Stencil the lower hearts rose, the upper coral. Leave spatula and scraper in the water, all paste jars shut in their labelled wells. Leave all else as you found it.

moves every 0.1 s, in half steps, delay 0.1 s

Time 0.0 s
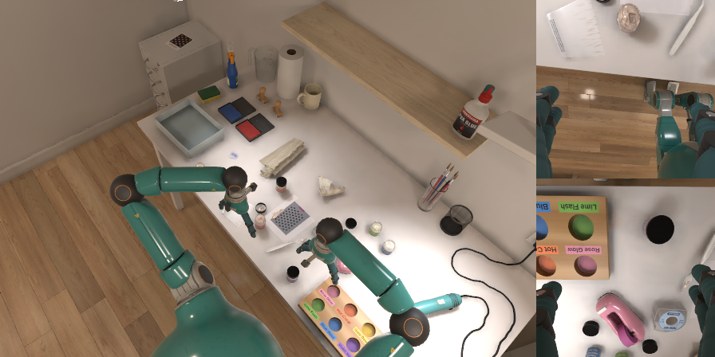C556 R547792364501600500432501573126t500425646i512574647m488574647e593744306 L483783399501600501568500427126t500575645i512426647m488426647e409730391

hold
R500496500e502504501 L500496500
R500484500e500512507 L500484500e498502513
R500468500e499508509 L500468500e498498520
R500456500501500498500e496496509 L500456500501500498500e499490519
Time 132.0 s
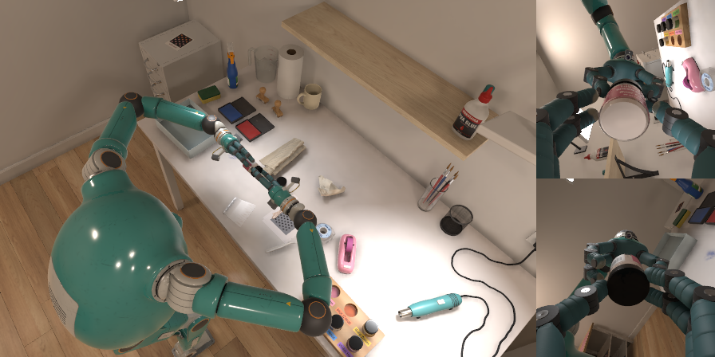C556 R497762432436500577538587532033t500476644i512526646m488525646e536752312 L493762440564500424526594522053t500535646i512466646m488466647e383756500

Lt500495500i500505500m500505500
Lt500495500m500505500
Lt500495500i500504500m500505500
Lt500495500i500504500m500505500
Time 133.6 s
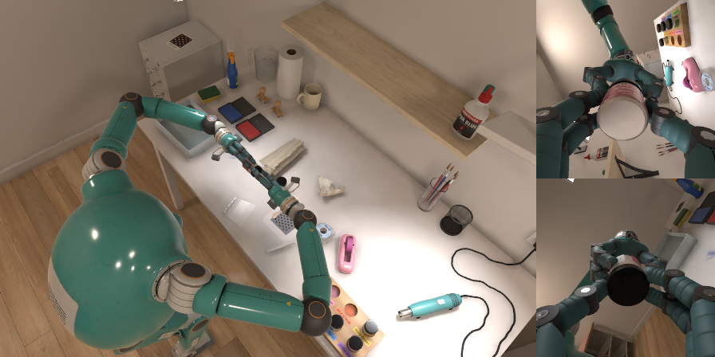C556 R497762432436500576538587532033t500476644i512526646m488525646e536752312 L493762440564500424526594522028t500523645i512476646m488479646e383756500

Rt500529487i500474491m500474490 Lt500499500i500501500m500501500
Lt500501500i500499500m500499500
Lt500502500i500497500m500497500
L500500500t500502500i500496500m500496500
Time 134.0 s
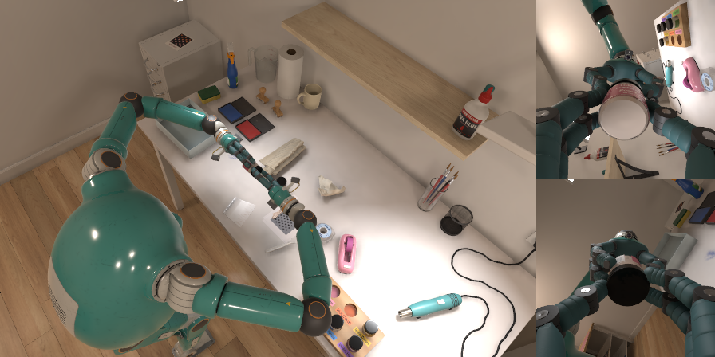C556 R497762432436500577538587532033t500476644i512526646m488525646e536752312 L493762440564500424526594522033t500526645i512474647m488477646e383756500

Lt500506500i500493500m500492500
Lt500507500i500495500m500492500
Lm500495500
hold
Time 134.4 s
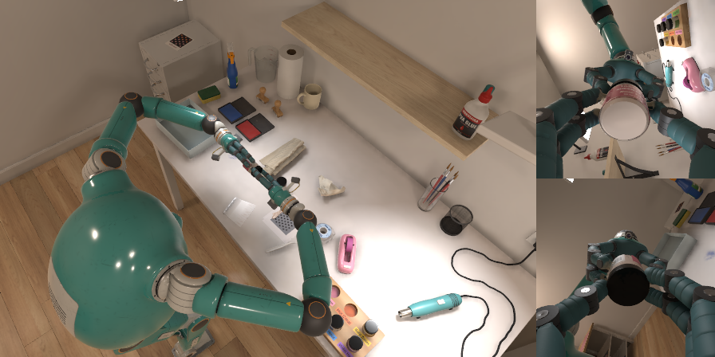C556 R497763432436500577538587532033t500476644i512526646m488525646e536752312 L493762440564500423526594522046t500532645i512468647m488470646e383756500

Lm500499500
L498500499
L497502498
L495502497
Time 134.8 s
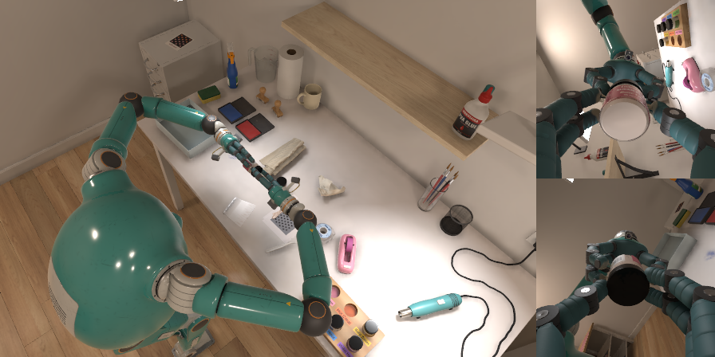C556 R497763432436500577538587532033t500476644i512526646m488525646e536752312 L493762440564500423526594522048t500533645i512468647m488468646e383756500

hold
hold
hold
Lt500495500i500505500m500504500
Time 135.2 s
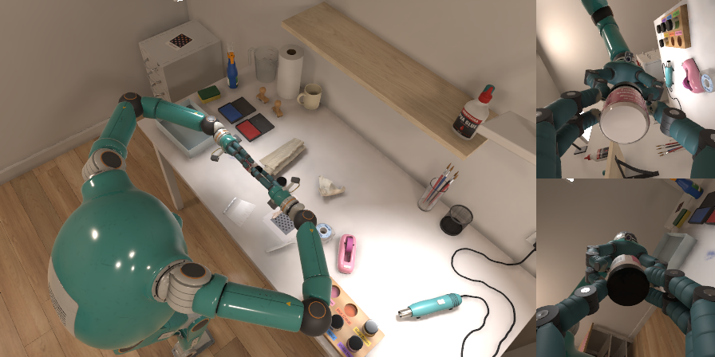C556 R497762432436500577538587532033t500476644i512526646m488525646e536752312 L492762439564500424526594522048t500533645i512468647m488468646e382756500

hold
Li500505500m500504500
Lt500496500i500505500m500504500
Lt500496500i500505500m500504500
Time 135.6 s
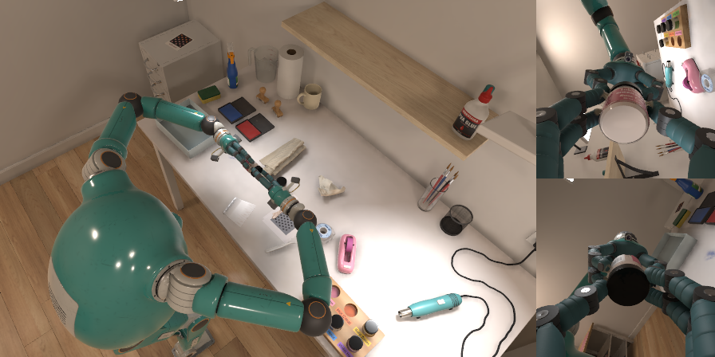C556 R497762432436500577538587532033t500476644i512526646m488525646e536752312 L492762440564500424526594522039t500529645i512473647m488472646e382756500

Lt500496500i500505500m500504500
Lt500499500i500505500m500504500
Li500501500m500500501
Lt500487496i500509497m500508498
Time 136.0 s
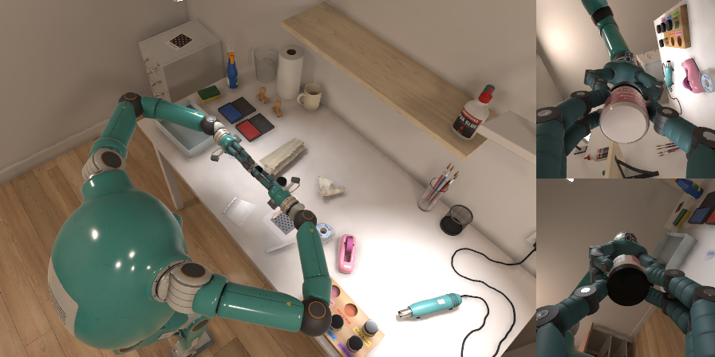C556 R497762432436500577538587532033t500476644i512526646m488525646e536752312 L492762440564500424526594522034t500527645i512477647m488475646e382756500

Lt500475490i500518493m500517494
Lt500468485i500525490m500525490
hold
Li500525490m500525490
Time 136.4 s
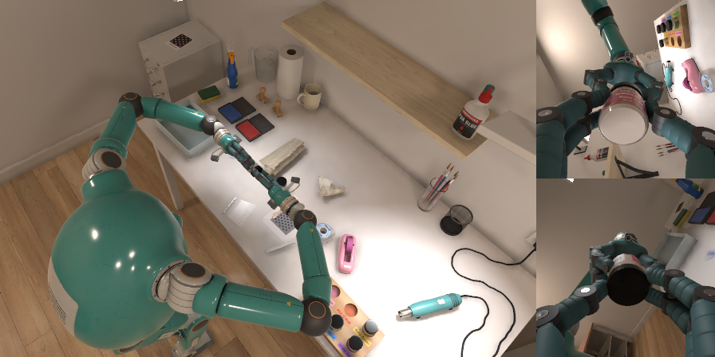C556 R497762432436500577538587532033t500476644i512526646m488525646e536752312 L492762439564500423526594522029t500524644i512478646m488476646e382756500

Lt500470486
hold
hold
R500500500475500529500 L502500501526500469500
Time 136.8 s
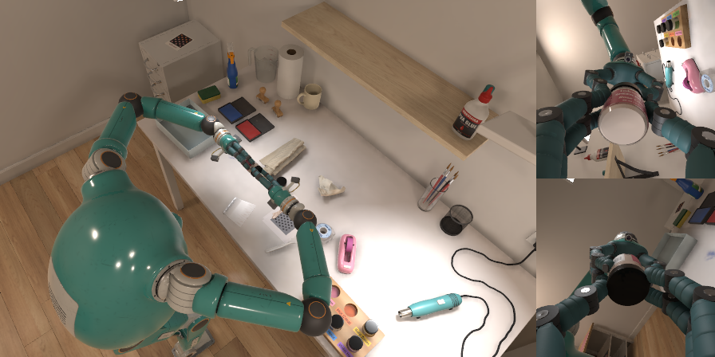C556 R497762432436500577538587532033t500476644i512526646m488525646e536752312 L492762439564500423526594522029t500523644i512479646m488477646e382756500

R500498500451500561500 L502500501551500440500
R502498501440500573500 L502500501559500429500
R502500501440500573500e503466507 L502498501560500427500
R502500501440500573500 L502498501560500427500
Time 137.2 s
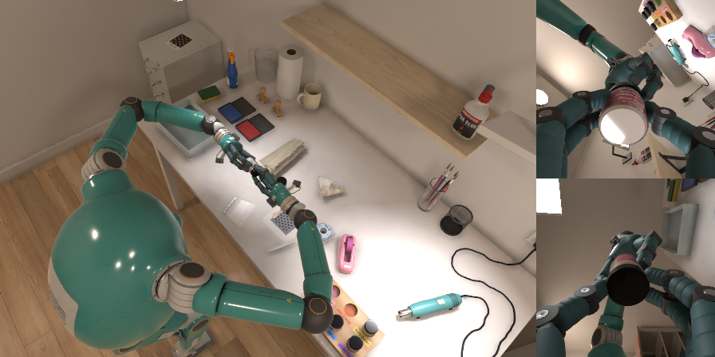C556 R497762432435500576504600504033t500476644i512526646m488525646e536748313 L493762440564500423556569547029t500523644i512479646m488476646e382761499

R502500501440500573500 L502498501560500427500
R502500501439500572500 L500498500560500427500
R502500501439500572500e501468513 L501496498560500427500
R501500503440502573500 L501498498559500429500
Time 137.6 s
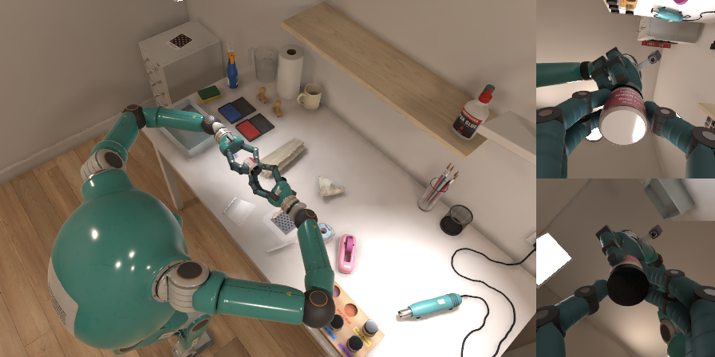C556 R497762433435500576449574456033t500476644i512526646m488525646e537742315 L493762440564500423577495564029t500523644i512479646m488477646e382769497

R501500503441502571500 L501498498559500429500
R502502501441500571500 L501498498560500427500
R502500501442500570500e499474512 L499496497556500429500
R501502503455502554500 L499498497543500445500
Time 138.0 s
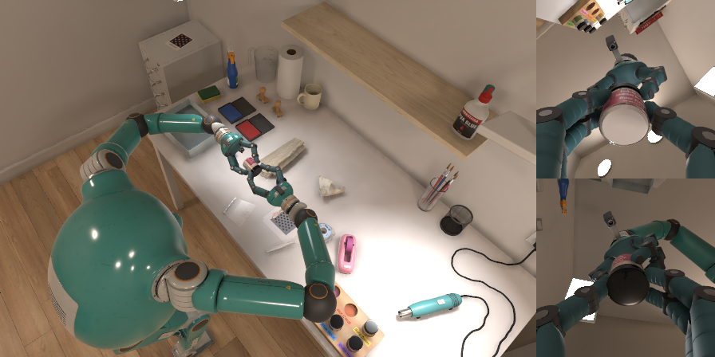C556 R498762433435500576425513436033t500476644i512526646m488525646e537737317 L493762440564501423557432546029t500524644i512479646m488477646e383777494

R501502503470502537500 L498498499530498463500
R502502501475502529500 L499498497522498471500
R502500501476500527500 L499498497521500473500
R502502501476500527500 L499498497522500471500
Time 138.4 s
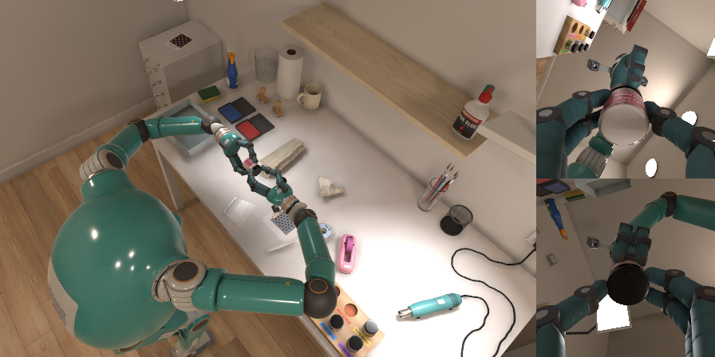C556 R498762433435500576425479437033t500476644i512526646m488525646e536733319 L493762440565500424536412530029t500524644i512479646m488477646e384782491

R501502503479502527500 L499498497521500473500
R501502503486502517500 L498498496514500483500i500523491
hold
L498498499502500497500
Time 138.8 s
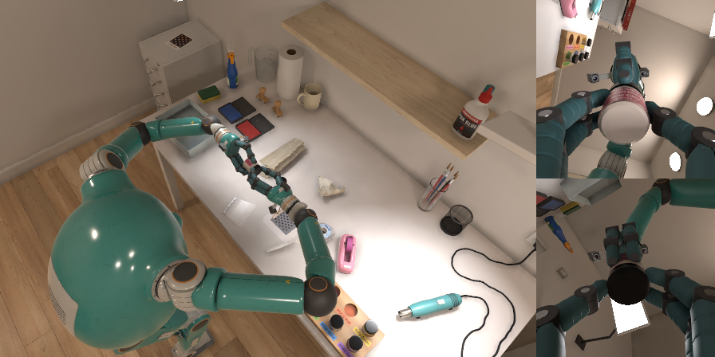C556 R498762433436500576430459441033t500476644i512526646m488525646e536732319 L493762439565500424521404518028t500523644i512478646m488478645e384784490

hold
Lt500477491i500519493m500517494
L501500498t500492498i500507499m500506499
Lt500501500i500499500m500499500
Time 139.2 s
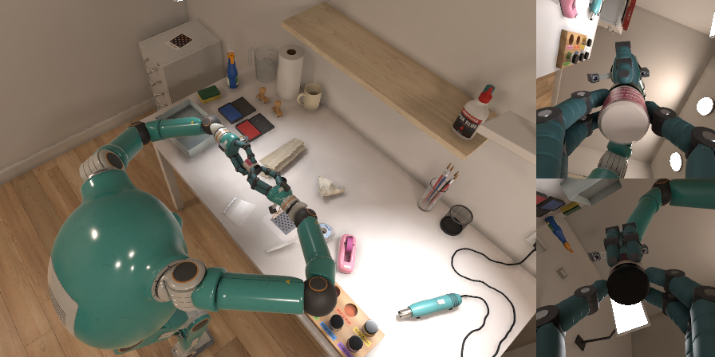C556 R498763433436500576430459441033t500476644i512526646m488525646e536732319 L493761439565500424521404517029t500524644i512478646m488478645e384784490

R500500500 Lt500502500i500498500m500498500
Lt500503500i500498500m500497500
Rt500527489i500475491m500477491 Lt500504500i500498500m500496500
Rt500521493i500480494m500481494 Lt500513500i500487499m500487500
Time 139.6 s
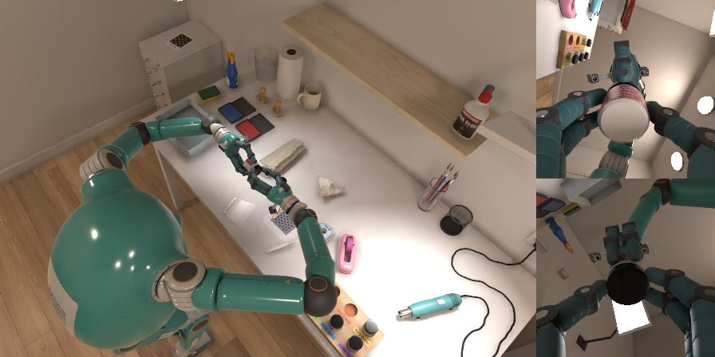C556 R498763433436500577430458442033t500476644i512526646m488525646e536732319 L493761439565500424520403517035t500527645i512474647m488475646e384785490

Rt500520493m500482494 L500500500t500511500i500485499m500487500
Rt500521493i500481494 Lt500508501i500490500
Li500497500
L497500505m500499501
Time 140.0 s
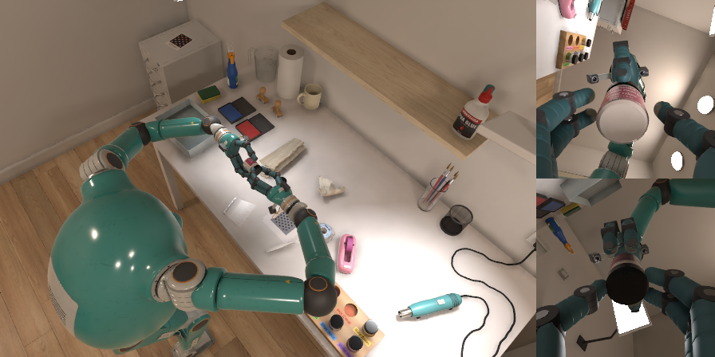C556 R498763433436500577430458442034t500475645i512526646m488525646e536732319 L493761439565500424520403517059t500538645i512461646m488463646e384785490

L481500524
R502500497 L463500543497500505500
R515500479e496490481 L454502553475500529500
R531500455498500499500e492482465 L454502553452500556500
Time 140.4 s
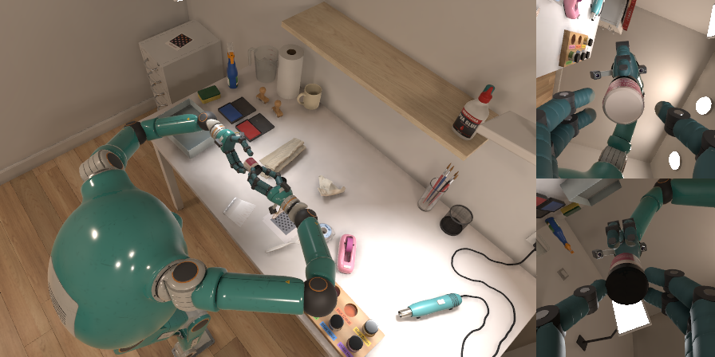C556 R498763433436500576431458442034t500475645i512526646m488524646e536732319 L488761446565500424524405520060t500539646i512462646m488462647e380784490

R550504430495496487500e486470447 L459502545437500573500
R566512414490492472500t500525490i500479493m500480493e477464438 L467500538432502582500
R575520408485490455500t500528488i500477492m500478492e473454440 L469502535429502585500
R575530408479486442500t500531486i500474491m500476491 L469504535429500585500
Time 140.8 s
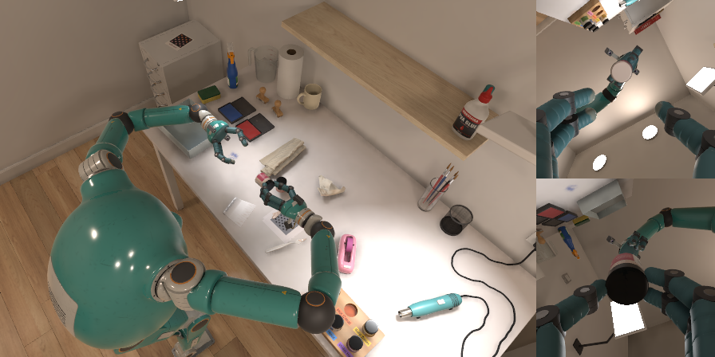C556 R510765417434514574427466441033t500475645i512526646m488524646e533726308 L479762455564500423567451556060t500539646i512462646m488462647e369775494

R576528411476484435500 L467500533429500585500e465438512
R576530411476484435500 L467500533429500585500e472436510
R576532411475484437500 L470502533429500585500e477444506
R576534411473480437500 L470504533429500585500e481450504
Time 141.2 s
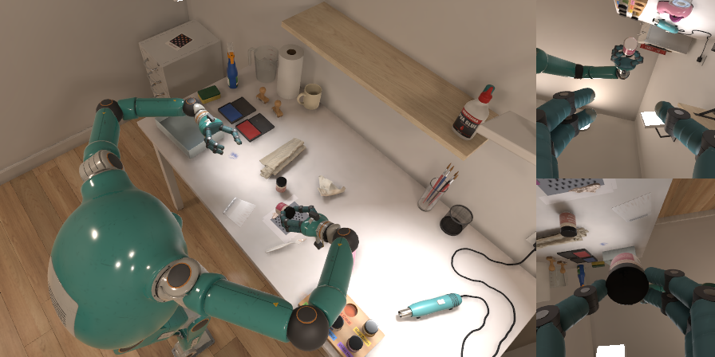C556 R527772397443554562423492436033t500475645i512526646m488524646e528719298 L472762462565500424572532561060t500539646i512462646m488462647e361762496

R577532412470474441500 L470502533433500580500e482452502
R576532414467470446500 L474502528440500570500e487460501
R576532414465466449500 L481500521454502553500
R576534414464466451500 L487502515470502537500
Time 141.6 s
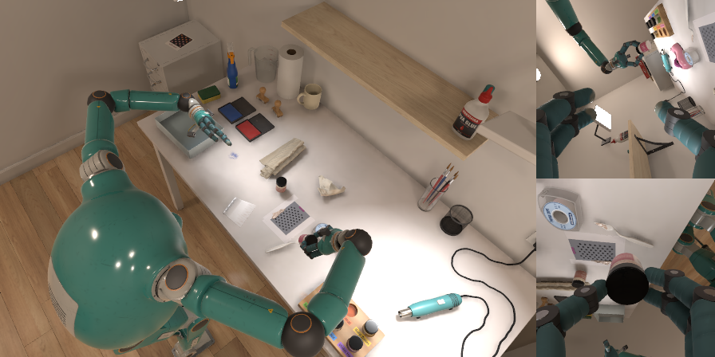C556 R544780377464586537437506423033t500475645i512526646m488524646e525716294 L466762469565500424537587531060t500539646i512462646m488462647e357752497

R575536416464464451500 L493502507485500519500
R571536418464466451500 L499500502495500507500
R555552434471472461500
R537568457481480475500e504504505
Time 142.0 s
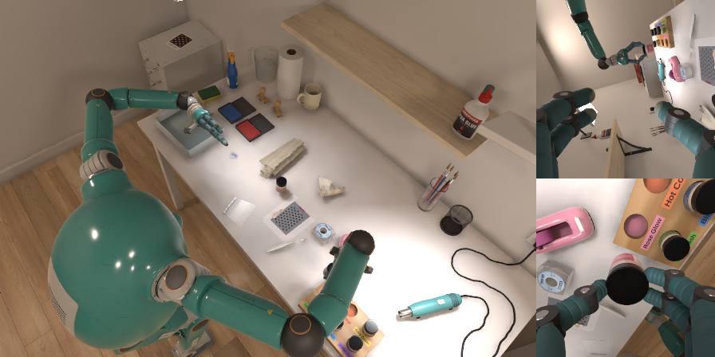C556 R559787360488599510457504410033t500475645i512526646m488524646e524716293 L465763470564500423526594522060t500539646i512462646m488462647e356750497

R519568479489490488500
R506554495
R500532500
hold
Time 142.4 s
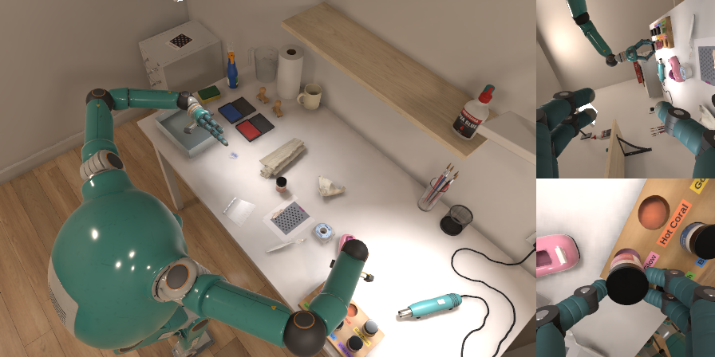C556 R564802354499600500466500406033t500475645i512526646m488524646e526717295 L465763470564500423526594522060t500539646i512462646m488462647e356750497

hold
hold
hold
R504506498502500508500
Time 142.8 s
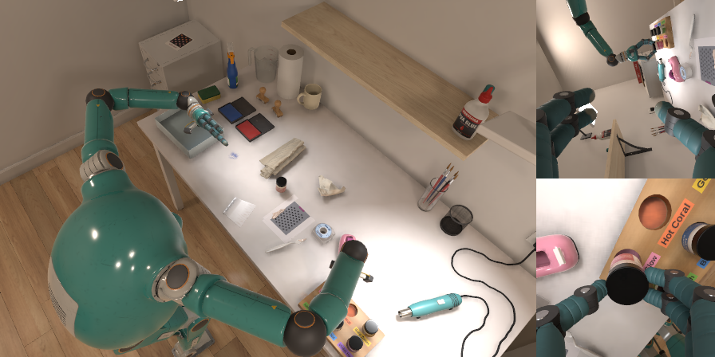C556 R564802354499600500466500406033t500475645i512526646m488524646e526718295 L465763470564500423526594522060t500539646i512462646m488462647e356750497

R505510496505500518500
R507512497506500523500
R507512497507500522500
R504516498504500512500
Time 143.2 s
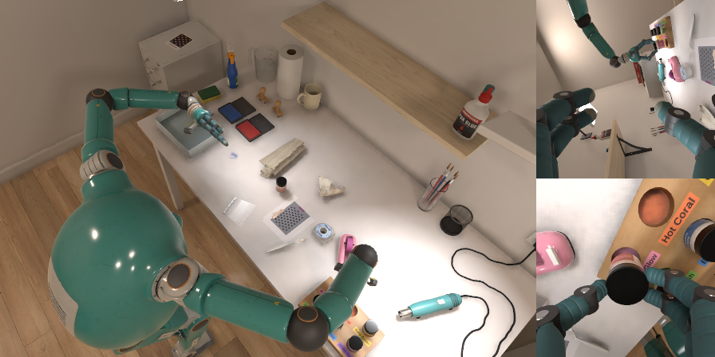C556 R565805353486599503466498406033t500475645i512526646m488524646e527719298 L465763470564500423526594522060t500539646i512462646m488462647e356750497

R501518498
R507512497
R509506497
R502504501498500492500
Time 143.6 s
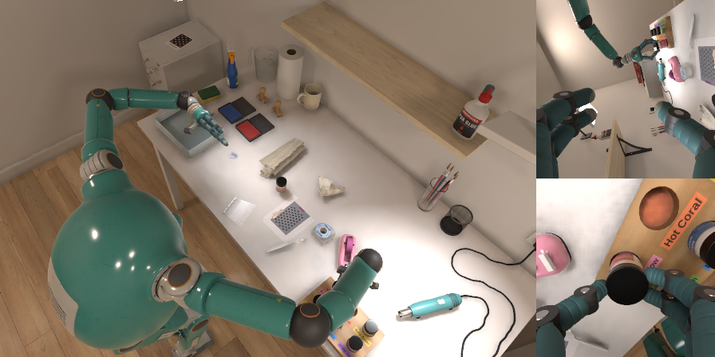C556 R566808353483598504466498406033t500475645i512526646m488524646e529720300 L465763470564500423526594522060t500539646i512462646m488462647e356750497

R493504503494500484500
R488508504492500480500
R488512504494500481500
R492514502495500489500 L500500500
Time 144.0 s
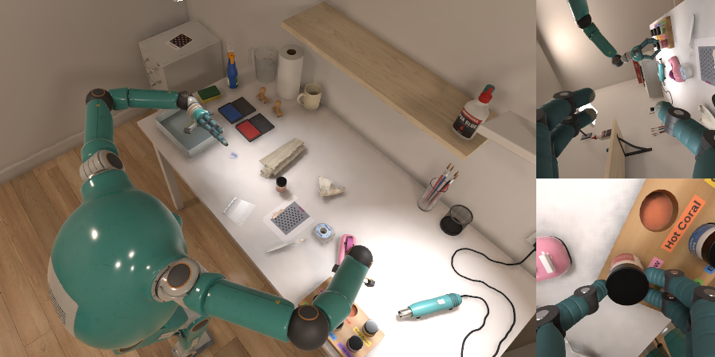C556 R565808353492600501466498406033t500475645i512526646m488524646e528720298 L465763470564500423526594522060t500539646i512462646m488462647e356750497

R497516501
R500518500
R502520497500500500500
hold
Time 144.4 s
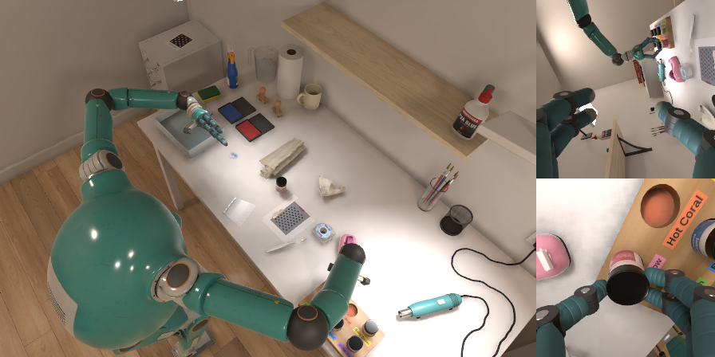C556 R563810354497600499466498406033t500476644i512526646m488525646e528719298 L464762470564500423526594522060t500539646i512462646m488462647e356750497

hold
hold
R506498495
R506478495
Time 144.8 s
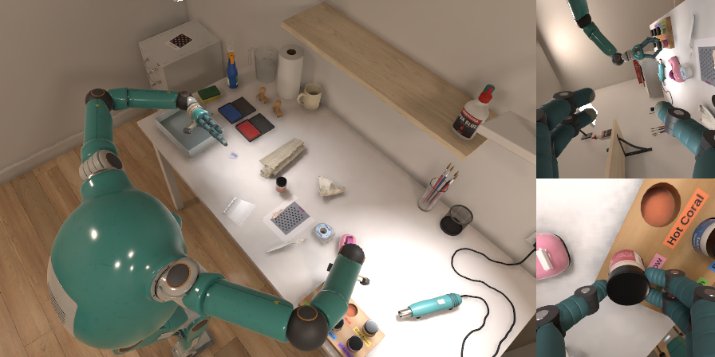C556 R563810354498600499466498406033t500476644i512526646m488525646e528719298 L464763470564500423526594522060t500539646i512462646m488462647e356750497

R504466498
R499460502
R497474501
hold
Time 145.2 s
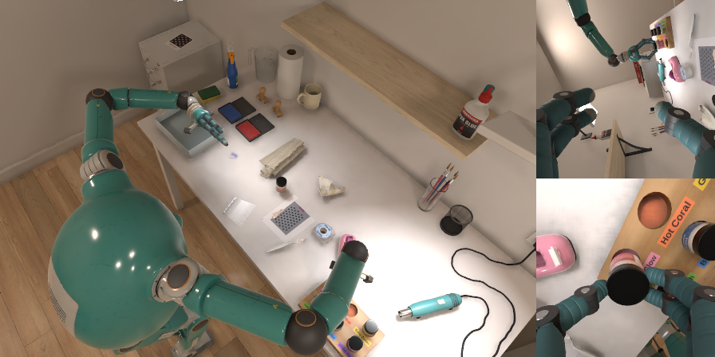C556 R564803354498600499466498406033t500476644i512526646m488525646e526718296 L465762470564500423526594522060t500539646i512462646m488462647e356750497

hold
R506506499502500511500
R509510497507500522500
R511512498507500525500
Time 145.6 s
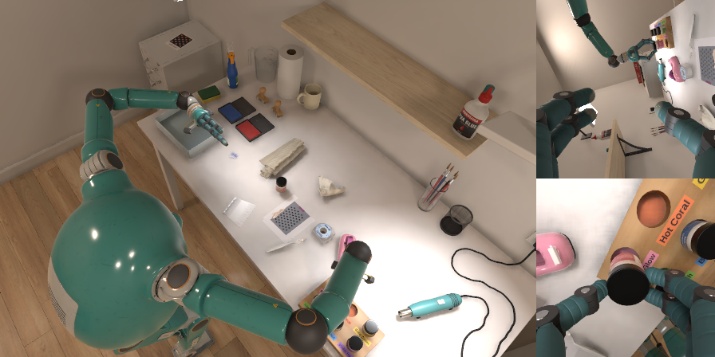C556 R565803354492600500466497406033t500476644i512526646m488525646e527718296 L465762470564500423526594522060t500539646i512462646m488462647e356749497

R509512497507500522500
R506514499504500512500
R501516498
R504512498
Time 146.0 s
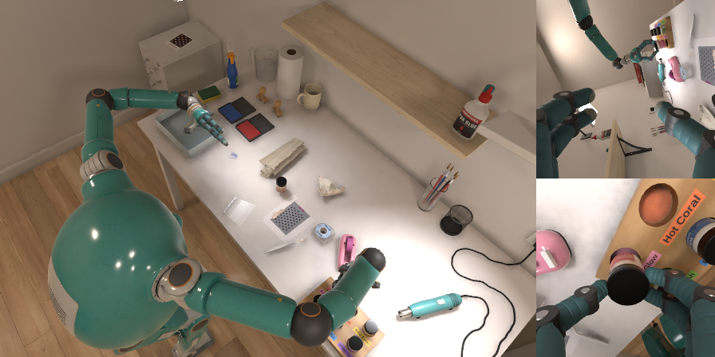C556 R566806353479598504466497406033t500476644i512526646m488525646e529721300 L465763470564500423526594522060t500539646i512462646m488462647e356749497

R509508497
R503506499498500492500
R493506503494500484500
R488508504492500480500
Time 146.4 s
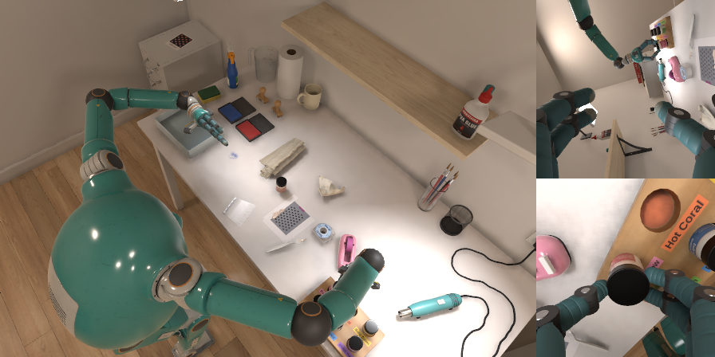C556 R567808353483599503466497406033t500476644i512526646m488525646e530721301 L465762470564500423526594522060t500539646i512462646m488462647e356749497

R488512506494500481500
R493514503495500489500
R497518501
R498520499
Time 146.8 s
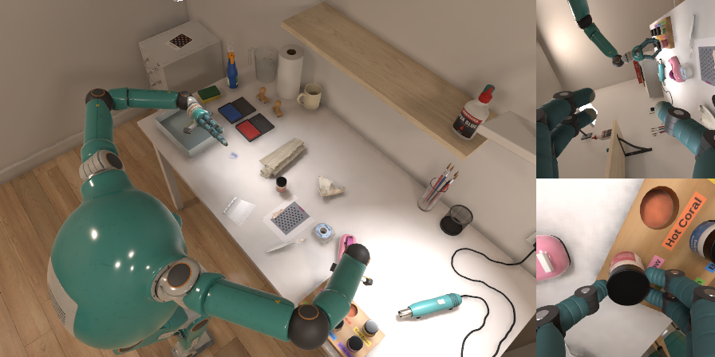C556 R564809354494600499466497406033t500476644i512526646m488525646e528720299 L465762470564500423526594522060t500539646i512462646m488462647e356750497

R502520497500500500500
R505518496
hold
hold
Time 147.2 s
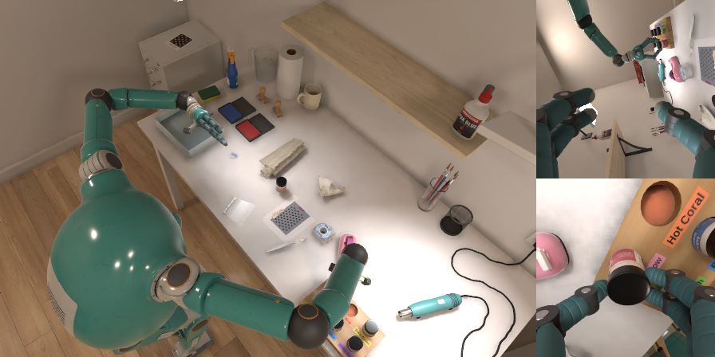C556 R564810354494600499466497406033t500476644i512526646m488526646e528720299 L464763470564500423526594522060t500539646i512462646m488462647e356750497

hold
hold
hold
R506498495
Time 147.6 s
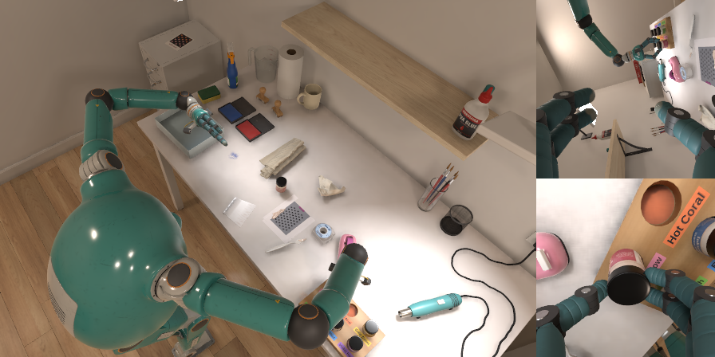C556 R564810354494600499466497406033t500476644i512526646m488526646e528720299 L464763470564500423526594522060t500539646i512462646m488462647e356750497

R506480495
R504468498
R499460502
R497472501
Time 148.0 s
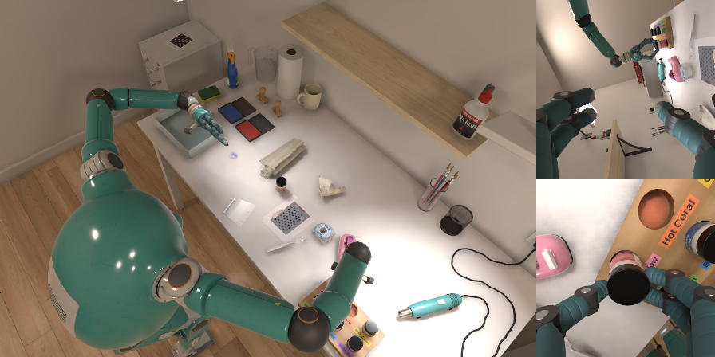C556 R565805354494600499466497406033t500476644i512527646m488526646e528720298 L465762470564500423526594522060t500539646i512462646m488462647e356750497

hold
hold
hold
hold
